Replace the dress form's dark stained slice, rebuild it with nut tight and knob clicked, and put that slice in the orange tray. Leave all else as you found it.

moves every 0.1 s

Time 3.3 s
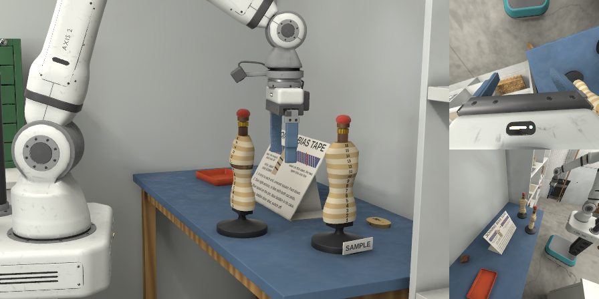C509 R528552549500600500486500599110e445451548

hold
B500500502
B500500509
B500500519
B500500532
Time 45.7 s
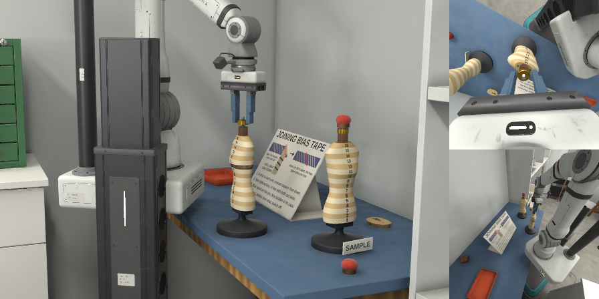C509 R512550662500600500429500571034e447447713

R500500500500562500500
R500500500500562500500
R500500501501563500500
R500500501501563500500
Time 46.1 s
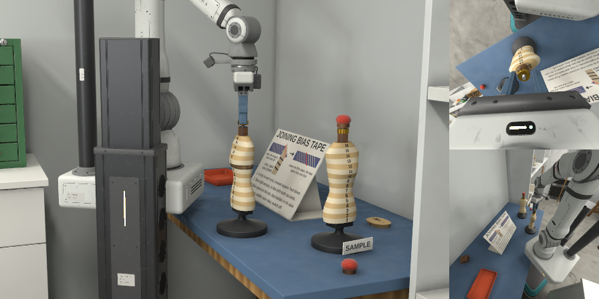C509 R512550662500600500511500599034e447447713

R500500500500563500500
R500500500500562500500
R500500500500562500500
R500500500500563500500
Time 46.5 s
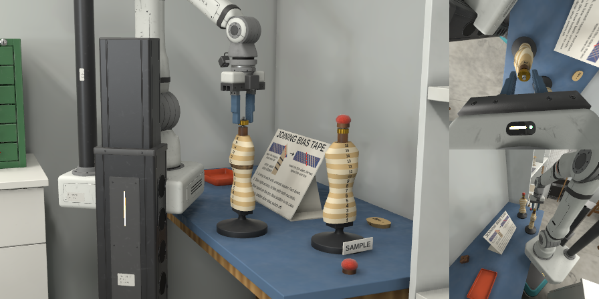C509 R512550662500600500584500554034e447447712

R500500500500563500500
R500500500500563500500
R500500500500562500500
R500499500500562500500
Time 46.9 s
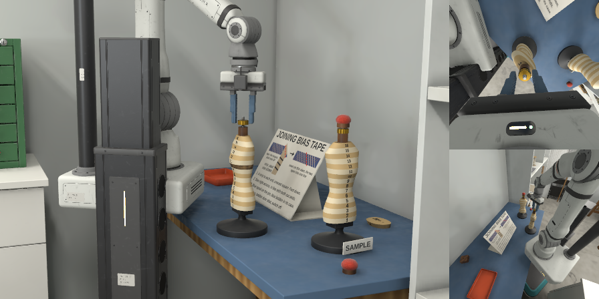C509 R512550662500600500597500477034e447447712

R500499500500563499500
R500500500500563499500
R500500500500563500500
R500500500500562500500
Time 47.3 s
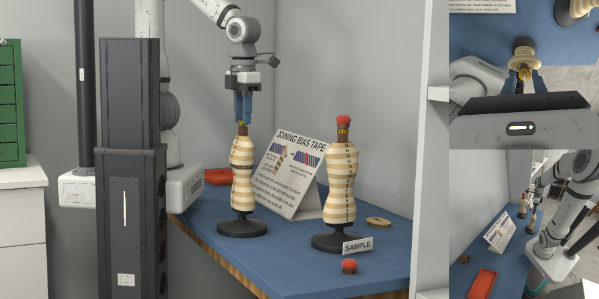C509 R512550662500600500533500405034e447447712

R500500500500562500500
R500500500500559500500
R500500500500538500500
R501500500500515500500
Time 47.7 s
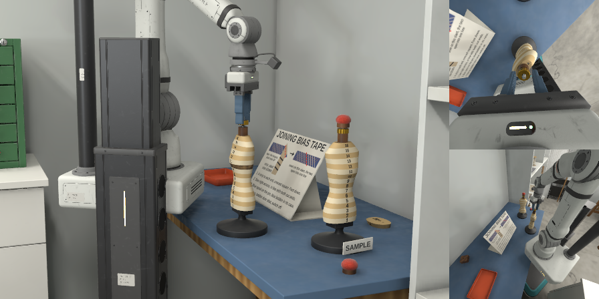C509 R512550661500600500458500409034e447447712

hold
hold
R500500500500499500466
hold
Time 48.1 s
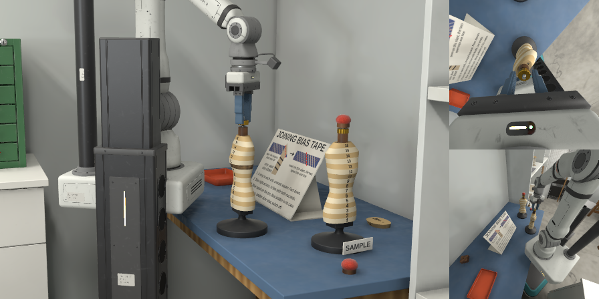C509 R512550662500600500456500410034e447447712

hold
hold
hold
hold
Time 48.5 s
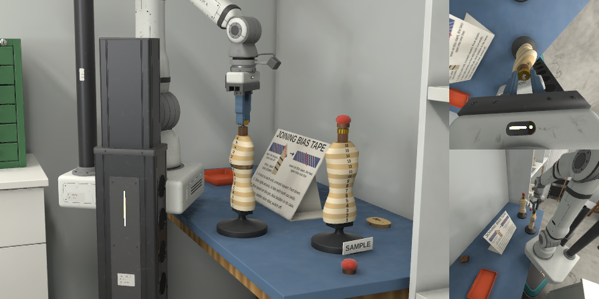C509 R512550662500600500457500410026e447447712

R500499500500496500500
R500499500500475500500
R500499500500453500500
R500499501500440500500
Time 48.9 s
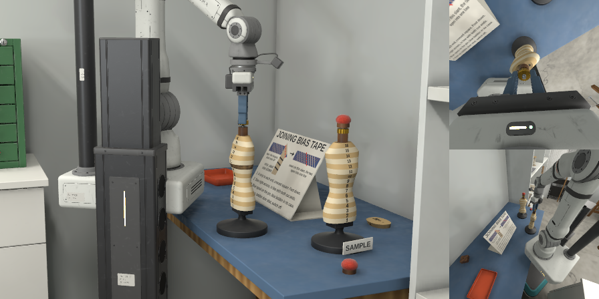C509 R512550661500600500489500401026e447447712

R500499501500438500500
R500499501500437500500
R500499501500437500500
R500499501500437500500
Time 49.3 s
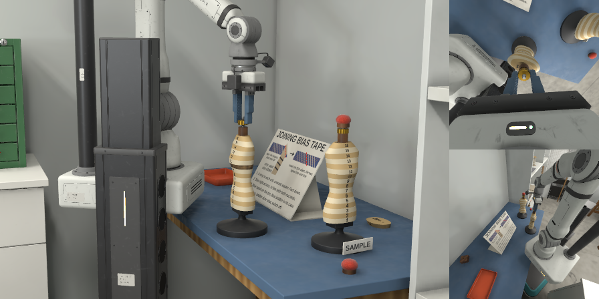C509 R512550661500600500578500438026e447447712

R500499501500438500500
R500499501500438500500
R499499501500437500500
R499499501500437500500
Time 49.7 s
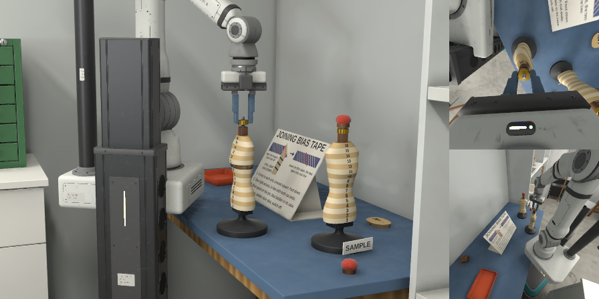C509 R512550661500600500599500511026e447447712

R499499501500437500500
R499499501500437500500
R499499501500438500500
R499499501500438500500
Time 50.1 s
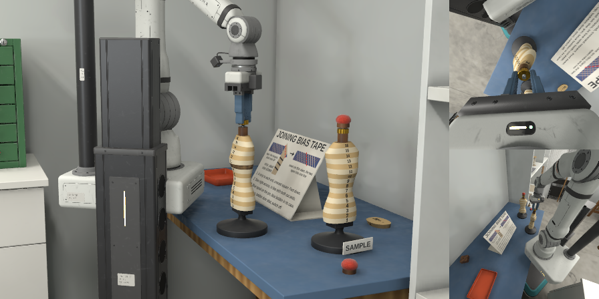C509 R512550661500600500553500585026e447447712

R499499501500437500500
R499499501500437500500
R499499501500437500500
R499499501500437500500
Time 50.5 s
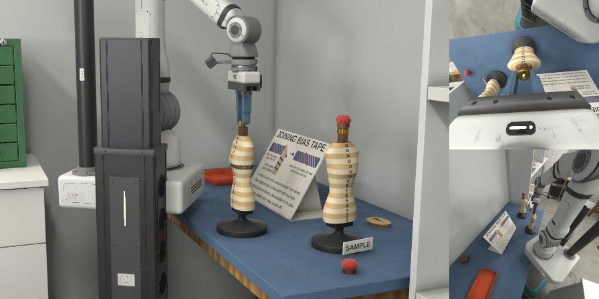C509 R512550662500600500456500590026e447447712

R499499501500438500500
R499499500500438500500
R499499500500437500500
R499499500500437500500
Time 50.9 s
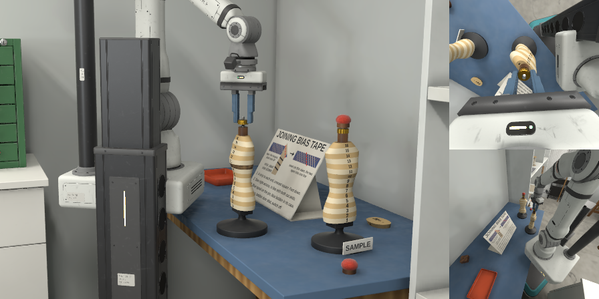C509 R512550662500600500405500533026e447447712

R499499500500437500500
R499499500500437500500
R499499500500442500500
R499499500500463500500
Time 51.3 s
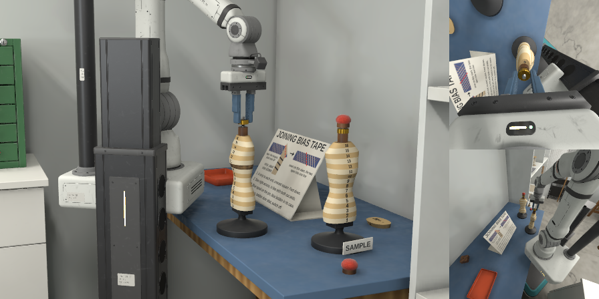C509 R512550662500600500419500442026e447447712

R500499500500485500500
hold
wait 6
R500498500500500500510
R500498500500500500508
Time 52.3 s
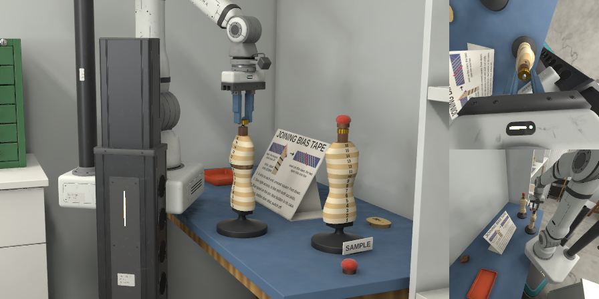C509 R512550662500600500422500437026e447447712

hold
hold
hold
hold
R500500501500513500500
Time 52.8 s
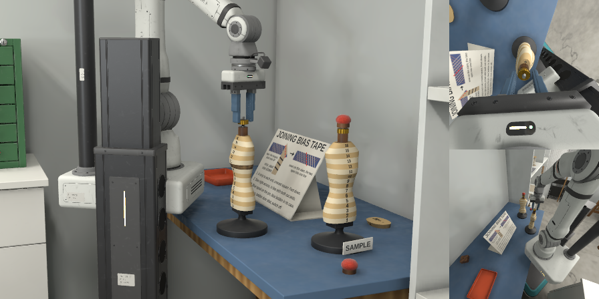C509 R512550662500600500421500438034e447447712

R500500501500537500500
R500500500500555500500
R500500500500562500500
R500500500500563500500
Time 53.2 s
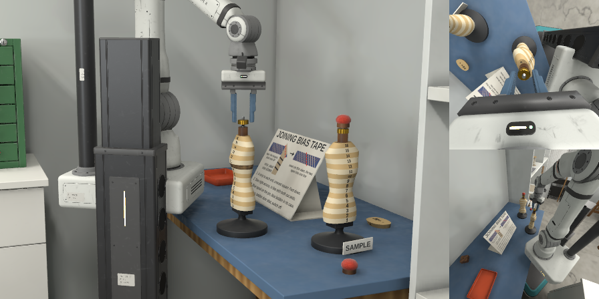C509 R512550662500600500401500511034e447447713

R500500500500563500500
R500500500500563500500
R500500500500563500500
R500500500500562500500
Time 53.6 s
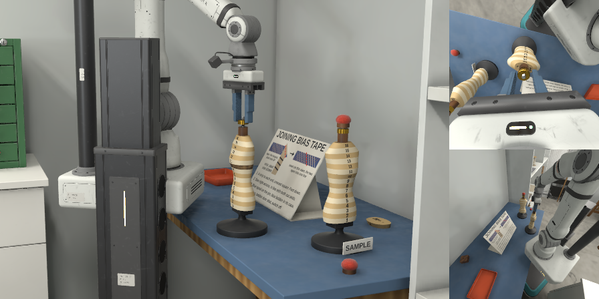C509 R512550662500600500447500585034e447447713

R500500500500562500500
R500500500501563500500
R500500500501563500500
R500500500500563500500
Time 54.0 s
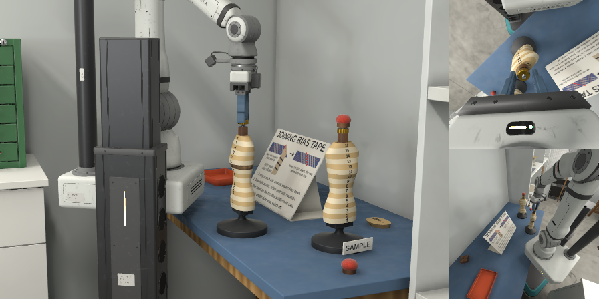C509 R512550662500600500522500597034e447447713

R500500500500562500500
R500500501500562500500
R500500500500563500500
R500500500500563500500
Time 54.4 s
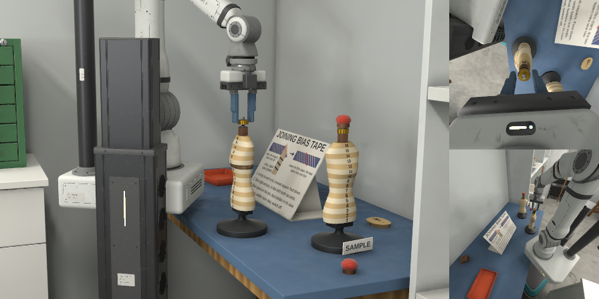C509 R512550662500600499594500533034e447447713

R500500500501563500500
R500499500501562500500
R500499500500562500500
R500500500500563500500
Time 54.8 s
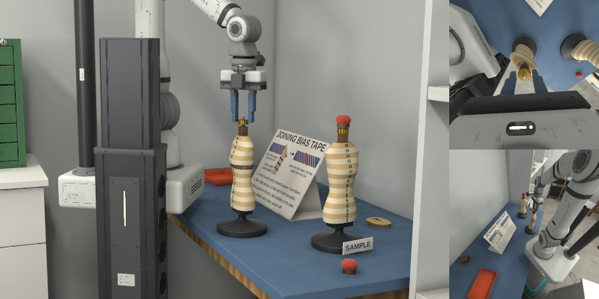C509 R512550662500600500590500457034e447447712

R500500500500563500500
R500500500500563500500
R500500500500562500500
R500500501500562500500
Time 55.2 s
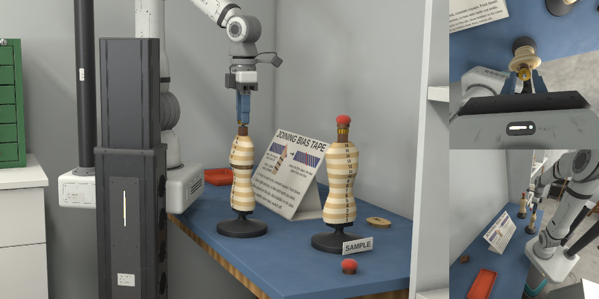C509 R512550662500600500522500402034e447447712

R500500500500563500500
R500500500500549500500
R500500500500525500500
hold
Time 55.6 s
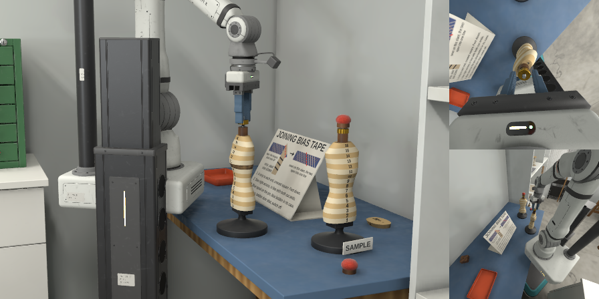C509 R512550662500600501456501410034e447447712

hold
R500499500499500500500
hold
R500500500500500500500
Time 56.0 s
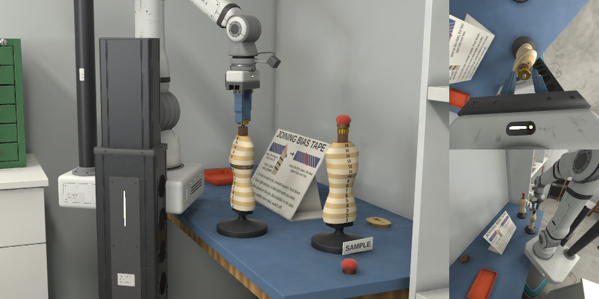C509 R512550662500600500456500410034e447447713

hold
R500500500500500500466
hold
hold
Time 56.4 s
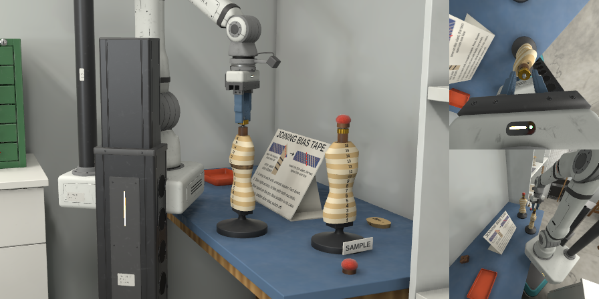C509 R512550662500600500456500410034e447447713

hold
hold
hold
R500500500500496500500
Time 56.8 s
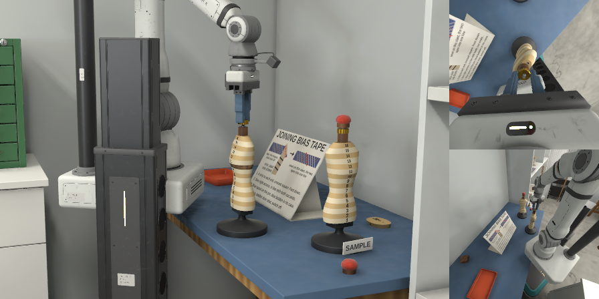C509 R512550662500600500457500410026e447447713

R500500500500475500500
R500500500500452500500
R500500501500440500500
R500500501500438500500
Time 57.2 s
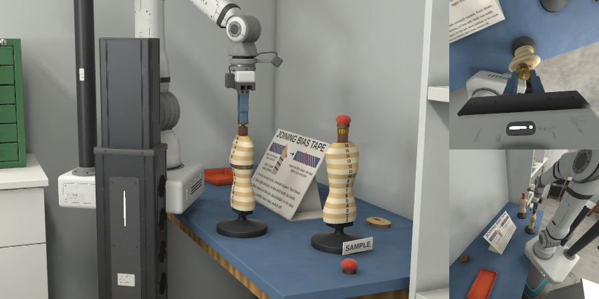C509 R512550661500600500522500402026e447447713

R500500501500437500500
R500500501500437500500
R500500501500437500500
R500500502500438500500
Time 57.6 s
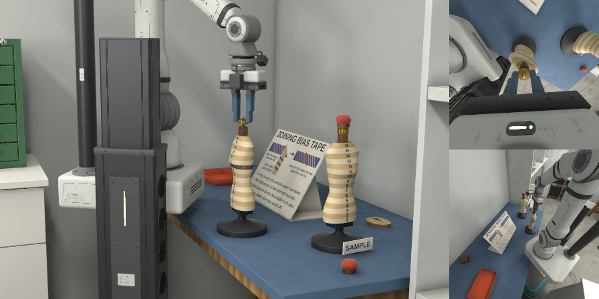C509 R512550661500600500585500447026e447447713

R500500502500438500500
R500500502500437500500
R500500502500437500500
R499500502500437500500
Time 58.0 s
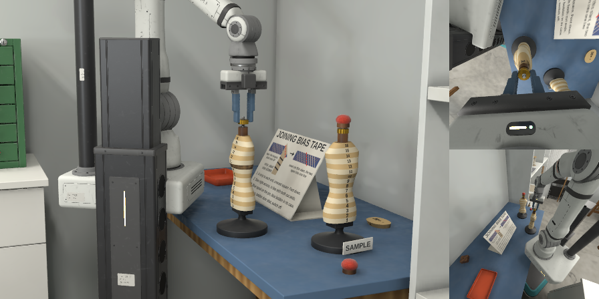C509 R512550661500600500590500543026e447447713

R499500502500437500500
R499500502500437500500
R499500501500437500500
R498500501500438500500
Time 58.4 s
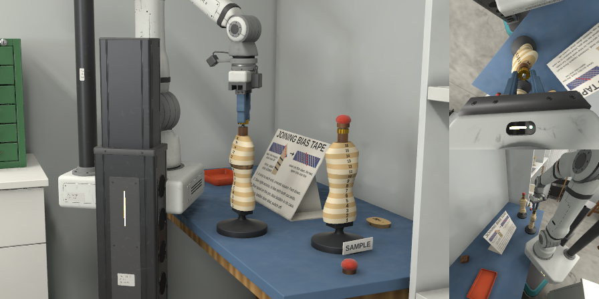C509 R512550661501600500532500595026e447447713

R498500501500438501500
R498500501499437501500
R498500501499437500500
R498500501500437500500
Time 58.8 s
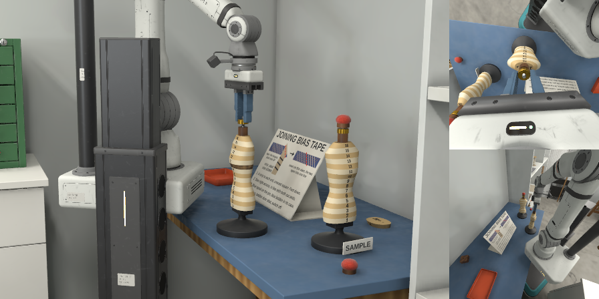C509 R512550662500600500447500584026e447447713

R499500500500437500500
R499500500499437500500
R499500500499437500500
R499500500499438500500
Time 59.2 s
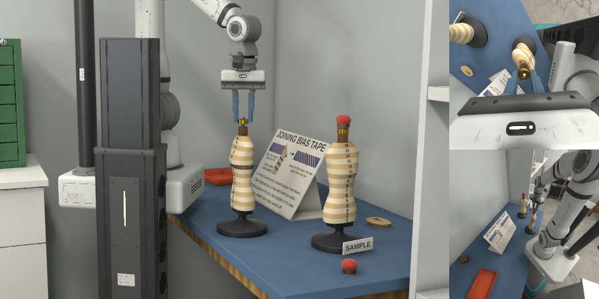C509 R512550662500600500400500499026e447447713

R499500500500438500500
R499500500500441500500
R500500500500462500500
R500500500500485500500
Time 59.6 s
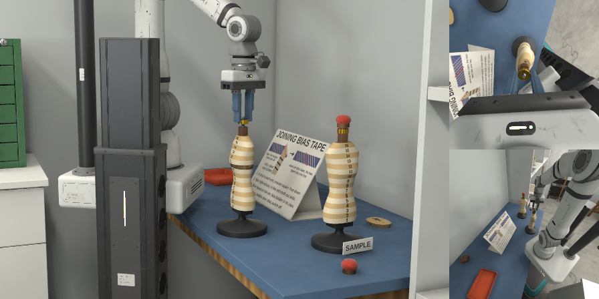C509 R512550662500600500422500438026e447447713

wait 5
R500501500
hold
hold
R500501500500500500510
R500501500500500500508
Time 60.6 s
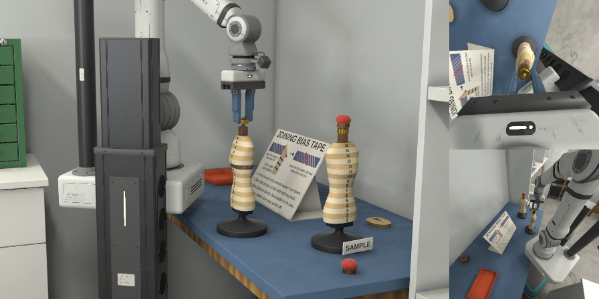C509 R512550662500600500422500437034e447447713

hold
hold
R500500500500513500500
R500500500500537500500
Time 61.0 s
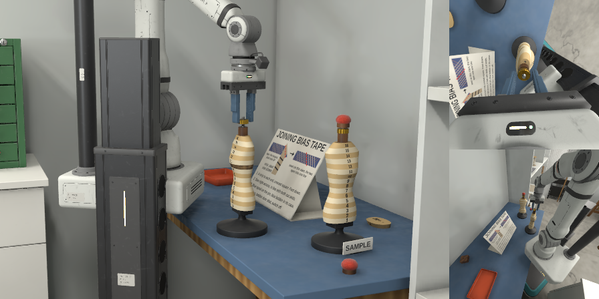C509 R512550662500600500415500448034e447447712

R500500500500555500500
R500499500500561500500
R500499500500561500500
R500500500500561500500
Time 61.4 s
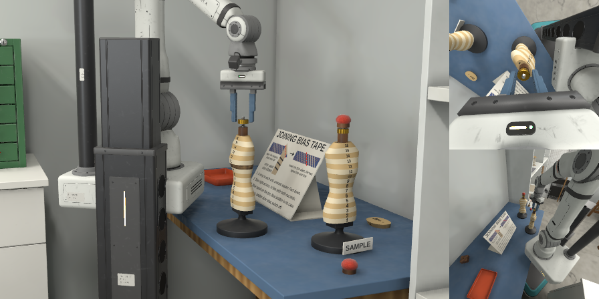C509 R512550662500600500405500531034e447447713

R500500500500561500500
R500500500500562500500
R500500500500562500500
R500500501500561500500
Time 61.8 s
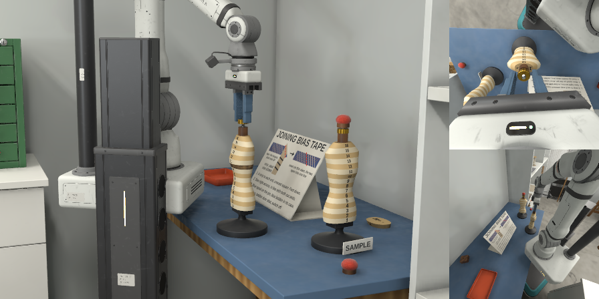C509 R512550662500600500464500593034e447447713

R500500501500561500500
R500500500500562500500
R500500500500549500500
R500500500501525500500
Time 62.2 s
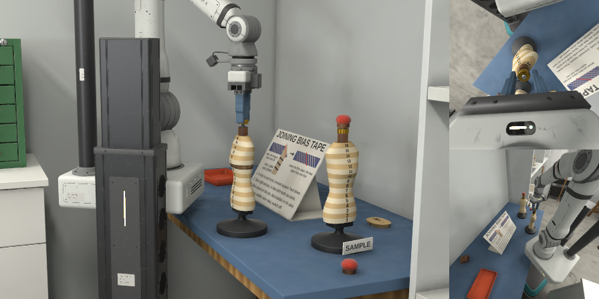C509 R512550662500600499533500594034e446447713

R500500500
R500500500500500500500
hold
hold
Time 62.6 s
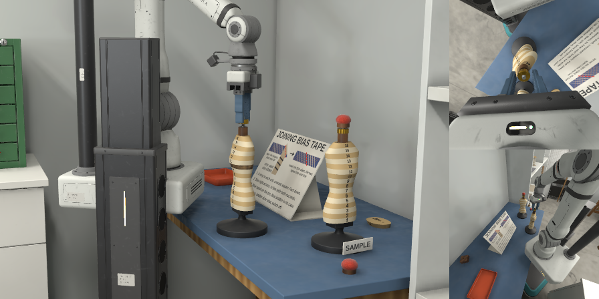C509 R512550662500600500539500592034e447447713

R500500500500500500466
hold
hold
hold
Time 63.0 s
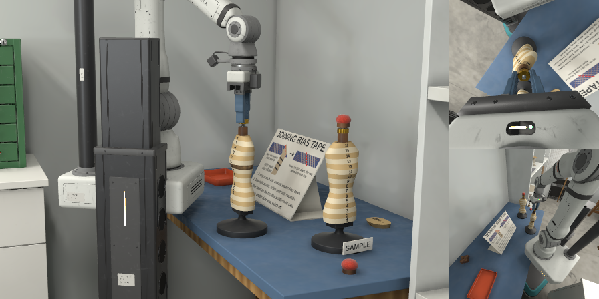C509 R512550662500600500539500592026e447447713

R501499500500487500500
R501499500500463500500
R501499500500446500500
R501499501500439500500
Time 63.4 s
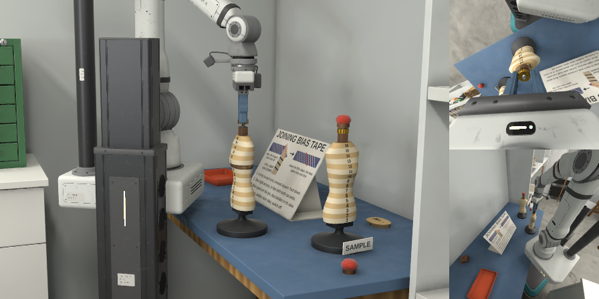C509 R512550661500600500485500599026e447447713

R501499501500438500500
R501499501500438500500
R500499501500438500500
R500499502500438500500
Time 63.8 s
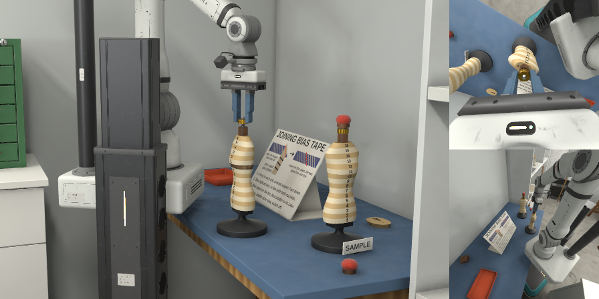C509 R512550661500600500414500551026e447447712

R500498502500438500500
R500498502500438500500
R500497501500438500500
R499497501500438500500
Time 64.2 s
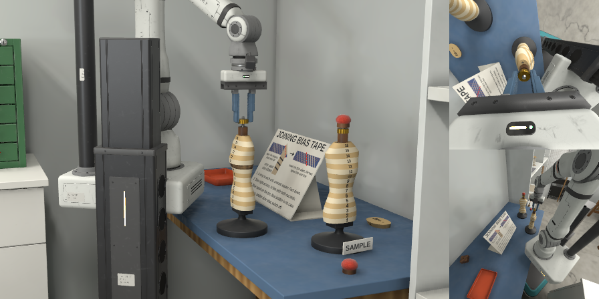C509 R512550661500600500406500466026e447447713

R499497501500451500500
R499498502500474500500
hold
hold
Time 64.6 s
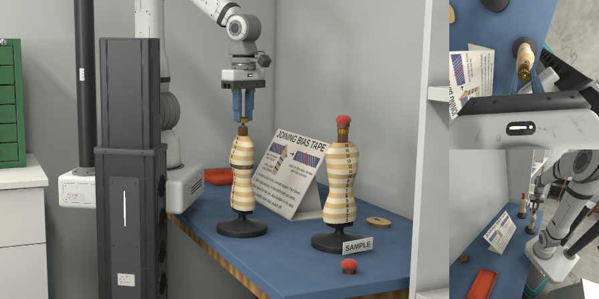C509 R512549661500600500422500437026e446447713

hold
R499494501
R499488501
R499485501
R499487501
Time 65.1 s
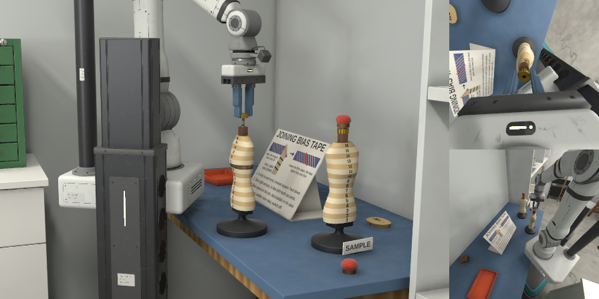C509 R512545661500600500422500437026e445448714

R499492501
hold
R500499500
hold
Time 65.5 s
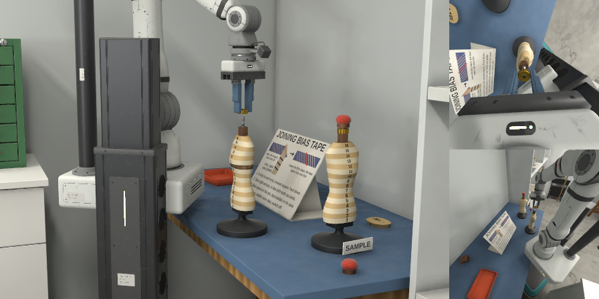C509 R512543662500600500422500437026e444448715

R502500500
R513506496500503500500
R525513491500506500500
R536523488500510500500
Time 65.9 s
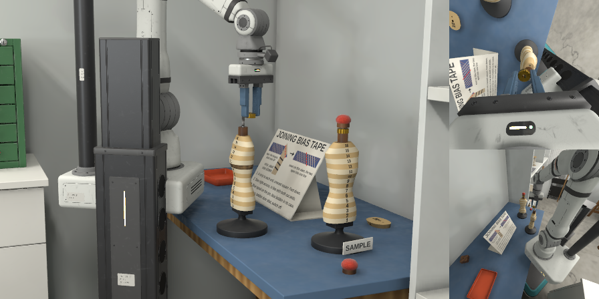C509 R518547659500600500419500442026e449447711

R542532489500514500500
R541539493500517500500
R537543497500519499500
R531545500500520499500
